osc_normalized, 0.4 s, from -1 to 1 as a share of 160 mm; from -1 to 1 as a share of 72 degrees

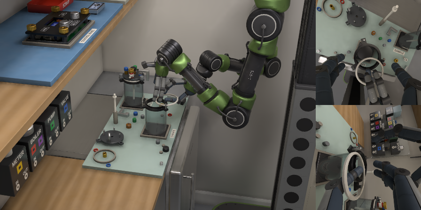R 445 82 192, 82 52 -24, 26 4 97, 23, tips 0 -21 146, 12 19 147, -12 19 147. L 482 108 226, 22 -8 -97, 26 -96 13, 108, tips 0 63 145, 12 -62 146, -12 -62 147. Base. Camera 124 1795 1117, 18 -85 -49, -98 -21 0

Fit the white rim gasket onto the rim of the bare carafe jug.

[0.000, 0.000, 0.000, 0.000, 0.000, 0.000, 0.64, 0.000, 0.000, 0.000, 0.000, 0.000, 0.000, 0.000, 0.000, 0.000, -0.148, -0.130, -0.038, -0.002, 0.190, 0.210, -0.71, 0.000, 0.000, 0.000, 0.000, 0.000, 0.000, 0.000, 0.000, 0.000, 0.000, 0.000, 0.000]
